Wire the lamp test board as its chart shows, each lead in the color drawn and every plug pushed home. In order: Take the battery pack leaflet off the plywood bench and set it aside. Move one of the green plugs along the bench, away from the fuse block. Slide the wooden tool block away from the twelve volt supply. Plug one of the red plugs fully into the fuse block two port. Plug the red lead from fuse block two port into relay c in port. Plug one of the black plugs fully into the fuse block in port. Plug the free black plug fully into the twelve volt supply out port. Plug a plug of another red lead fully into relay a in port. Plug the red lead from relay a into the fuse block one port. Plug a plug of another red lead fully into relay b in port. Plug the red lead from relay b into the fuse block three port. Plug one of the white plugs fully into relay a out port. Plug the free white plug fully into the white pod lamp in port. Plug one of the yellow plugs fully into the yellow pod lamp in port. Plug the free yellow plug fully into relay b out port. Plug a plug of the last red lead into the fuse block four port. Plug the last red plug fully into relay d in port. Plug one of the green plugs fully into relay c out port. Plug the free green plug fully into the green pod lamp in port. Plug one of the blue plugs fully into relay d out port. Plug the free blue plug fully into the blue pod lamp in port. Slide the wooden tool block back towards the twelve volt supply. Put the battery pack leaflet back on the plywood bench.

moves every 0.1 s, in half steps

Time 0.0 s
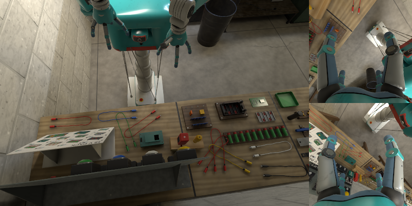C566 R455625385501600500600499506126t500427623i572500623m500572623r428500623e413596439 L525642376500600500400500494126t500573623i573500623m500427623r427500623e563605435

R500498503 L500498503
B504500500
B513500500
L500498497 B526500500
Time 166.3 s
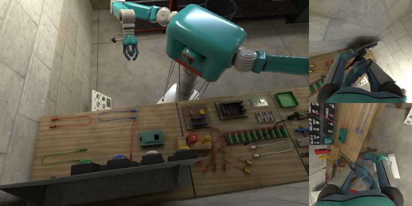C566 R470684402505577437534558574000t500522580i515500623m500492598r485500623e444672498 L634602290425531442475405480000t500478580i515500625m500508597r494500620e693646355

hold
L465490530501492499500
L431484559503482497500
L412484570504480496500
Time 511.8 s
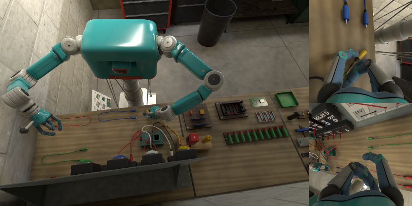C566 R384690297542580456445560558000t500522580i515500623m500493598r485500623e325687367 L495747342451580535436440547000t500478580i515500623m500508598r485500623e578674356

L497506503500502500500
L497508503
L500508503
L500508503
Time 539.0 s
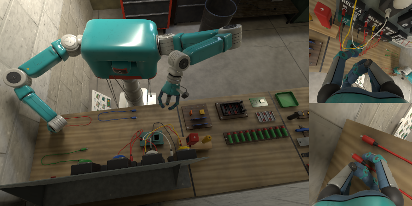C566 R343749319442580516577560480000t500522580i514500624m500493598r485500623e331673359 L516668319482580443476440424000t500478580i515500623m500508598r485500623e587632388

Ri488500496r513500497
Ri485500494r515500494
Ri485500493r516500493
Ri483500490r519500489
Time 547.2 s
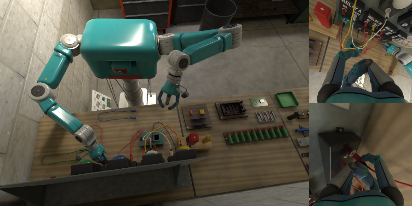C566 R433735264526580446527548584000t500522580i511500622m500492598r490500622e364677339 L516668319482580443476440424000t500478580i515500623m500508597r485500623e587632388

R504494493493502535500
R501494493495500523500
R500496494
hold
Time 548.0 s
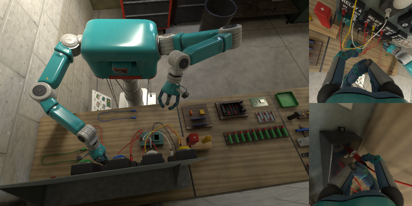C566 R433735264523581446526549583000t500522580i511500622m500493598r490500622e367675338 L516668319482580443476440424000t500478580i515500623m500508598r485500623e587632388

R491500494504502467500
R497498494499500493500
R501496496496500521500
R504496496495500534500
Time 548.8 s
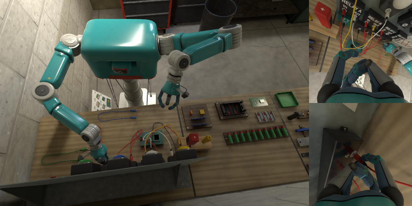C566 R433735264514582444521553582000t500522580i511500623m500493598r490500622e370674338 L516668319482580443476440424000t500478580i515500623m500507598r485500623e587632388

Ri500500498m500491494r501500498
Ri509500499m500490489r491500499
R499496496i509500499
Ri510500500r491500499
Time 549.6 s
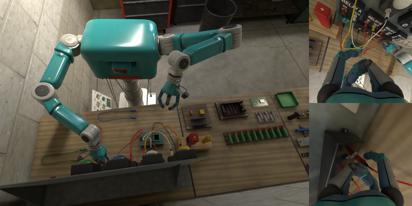C566 R433735263514582444521553582000t500522580i519500623m500493599r481500622e371673338 L516668319482580443476440424000t500478580i515500623m500507598r485500623e587632388

Rr502500501
hold
hold
R500498503499494499500
R500498506497490500500
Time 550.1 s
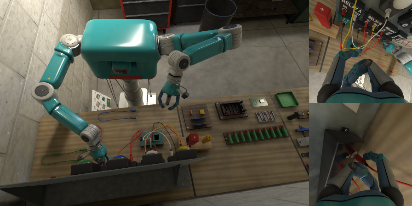C566 R433735263516581444519553582000t500522580i517500623m500492598r483500623e370674338 L516668319482580443476440424000t500478580i515500623m500508597r485500623e587632388

R499500507497488500500
R499500507496488499500
R499500507496488499500
R499498507496488499500
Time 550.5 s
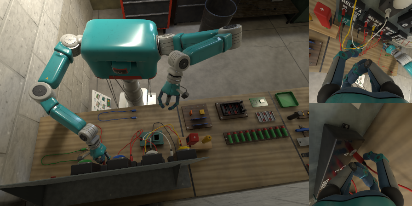C566 R433735265521580443513555582000t500522580i517500623m500493598r483500623e367674338 L516668319482580443476440424000t500478580i515500623m500507598r485500623e587632388

R499498507494488500500
R500498506496488499500
R500498506497490500500
R500498506497492500500
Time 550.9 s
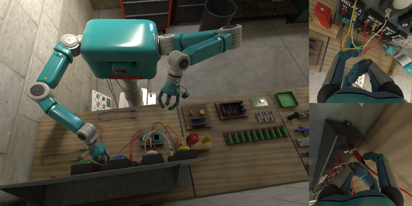C566 R433735265526578443506558581000t500522580i517500623m500493598r483500623e364674339 L516668319482580443476440424000t500478580i515500623m500508598r485500623e587632388

hold
hold
hold
Ri487500497r514500496
Ri482500490r519500490
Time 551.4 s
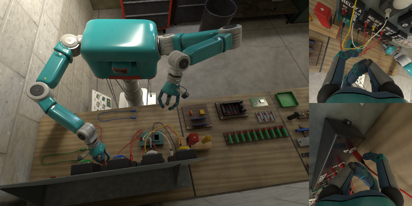C566 R433735266527577443504558581000t500522580i517500623m500492598r484500623e363675339 L516668319482580443476440424000t500478580i515500623m500508598r485500623e587632388

Ri486500493r518500489
Ri486500494r518500488
Ri482500488r518500488
Ri482500488r517500488
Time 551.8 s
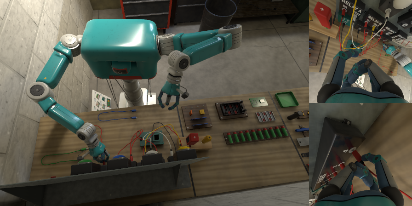C566 R433736266527578443504558581000t500522580i512500622m500493598r492500620e364675339 L516668319482580443476440424000t500478580i515500623m500507598r485500623e587632388

Rr517500488
Rr517500487
hold
R499496499
Rr517500488
hold
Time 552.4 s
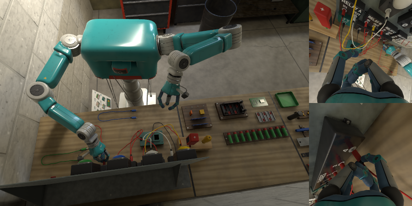C566 R433735266527578443504558581000t500522580i510500620m500493598r493500620e363675339 L516668319482580443476440424000t500478580i515500623m500507598r485500623e587632388

hold
R501496496
R504496490
R503496489500500492500
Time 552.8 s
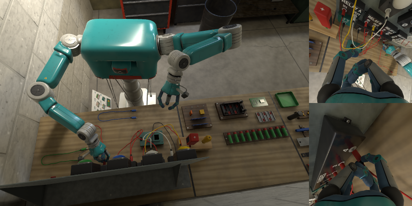C566 R434736266527578443504558581000t500522580i510500620m500493598r493500619e364675339 L516668319482580442476440424000t500478580i515500623m500507598r485500623e587632388

R500496486501500484500
R497496483501500476500
R497496480501500473500
R497494480501500470500
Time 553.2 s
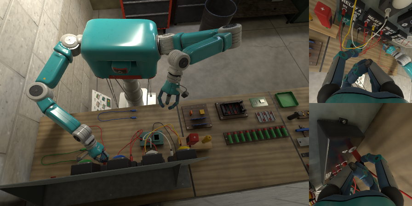C566 R434736266540574445514554583000t500522580i510500620m500492598r493500619e360678341 L516668319482580442476440424000t500478580i515500623m500508597r485500623e587632388

R496494482501502473500
R496494482500502483500
hold
hold
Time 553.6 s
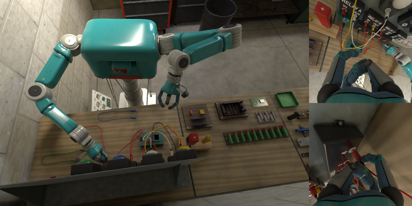C566 R434736266547570446519551584000t500522580i510500620m500493598r493500619e357681342 L516668319482580442476440424000t500478580i515500623m500507598r485500623e587632388

R500492480497500506500e514488494
R500492477496500513500
R500490477493502518500
R501492476493502521500
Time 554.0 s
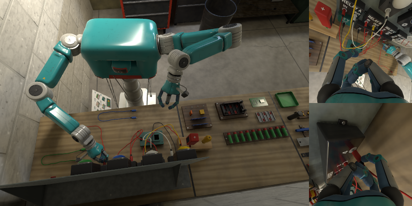C566 R434736266541573446515554583000t500522580i511500620m500493598r493500619e360679341 L516668320482580442476440424000t500478580i515500623m500508598r485500623e587631388

R501492476493502521500
R500492475493502521500
R503494477496500518500
R503496483496500516500
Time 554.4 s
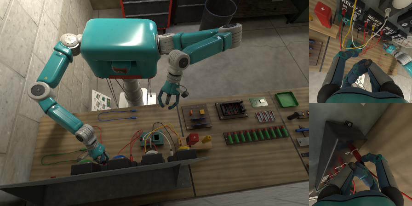C566 R434735264530577444507557582000t500522580i511500620m500492598r493500619e364675339 L516668319482580442476440424000t500478580i515500623m500507598r485500623e587631388

R501498482497500506500
R500498483499500496500
R500498489
R500498497
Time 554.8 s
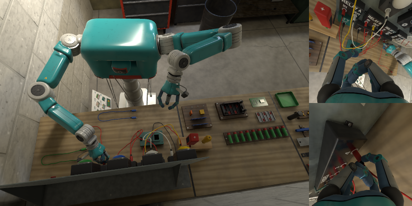C566 R434735265530577444506557582000t500522580i511500620m500493598r493500619e364675339 L516668319482580442476440424000t500478580i515500623m500507598r485500623e587631388

R501498499499500499500
hold
hold
Ri509500499r491500499
hold
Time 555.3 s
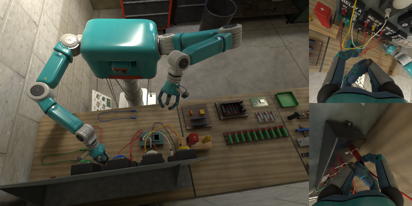C566 R434735265530577443507557582000t500522580i512500619m500492598r493500618e364675339 L516668319482580443476440424000t500478580i515500623m500508598r485500623e587631388

Ri509500499
Ri508500499r489500501
Ri500500502r496500504
Ri495500502r501500503
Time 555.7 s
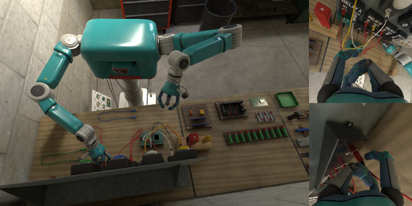C566 R434735264530577443507558581000t500522580i521500618m500493598r482500619e364676339 L516668319482580443476440424000t500478580i515500623m500507598r485500623e587631388

Ri491500501r505500502
Ri494500502r503500502
Ri498500503
Ri497500502
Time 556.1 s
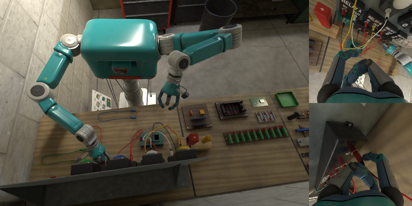C566 R434735264530577443507558581000t500522580i515500622m500493598r485500622e364675339 L516668319482580443476440424000t500478580i515500623m500508598r485500623e587631388

Ri497500502
Ri498500502
R499494504
R493482518i499500499
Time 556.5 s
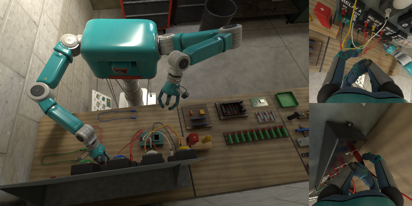C566 R434735264530577443507558581000t500522580i515500625m500493598r485500623e363675339 L516668319482580443476440424000t500478580i515500623m500507598r485500623e587631388

R486466534499502501500i499500497
R467454551499510501500i502500498
R450448563500518503500i501500499e441454523
R437450564501528504500i501500500
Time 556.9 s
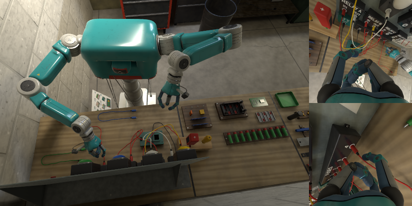C566 R427727274525577441512558580000t500522580i515500623m500493598r485500623e354668343 L516668319482580443476440424000t500478580i515500623m500508598r485500623e587632388

R433458560500534506500
R436468552500538506500
R444478543503538506500
R452488535504538504500
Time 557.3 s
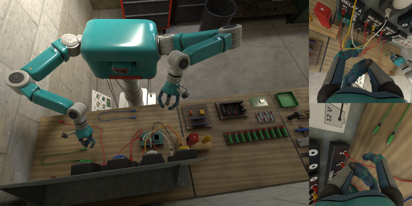C566 R413720285506578437531558575000t500522580i515500623m500492598r485500623e345663348 L516668319482580443476440424000t500478580i515500623m500508598r485500623e587632388

R458496526504538504500e501486501
R459500525506538506500
R461502523506538506500
R459504525504538507500
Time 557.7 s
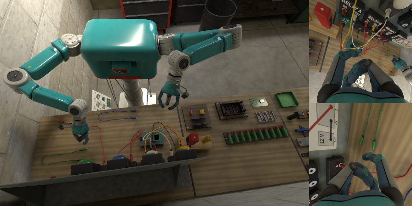C566 R404720290488580441547557567000t500522580i515500623m500493598r485500623e345661348 L516668319482580443476440424000t500478580i515500623m500507598r485500623e587632388

R459502525503538506500
R461500523504538504500
R461502523504538504500
R459502522504538504500
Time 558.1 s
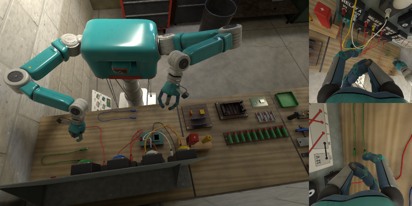C566 R394721295467580450564557552000t500522580i515500623m500493598r485500623e346661348 L516668319482580443476440424000t500478580i515500623m500508598r485500623e587632388

R459502522506538506500
R459500522504536507500
R459502525503536506500
R459504525504538504500e500502500
